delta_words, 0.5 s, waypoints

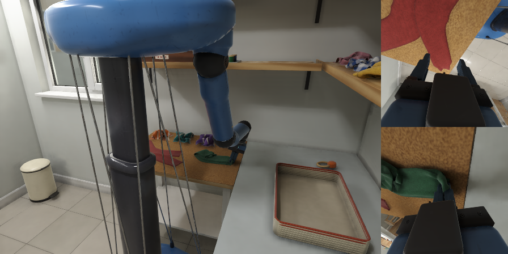R 237 664 1215, -24 97 7, 94 25 -23, 7. L -332 562 1264, -1 100 0, -10 0 -100, 70. Base. Camera 1460, -1 35 94, 100 2 0

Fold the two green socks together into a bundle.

R left 6 up 18 away 1 cw 1 tipright 1 open 1 L away 1 tipaway 0
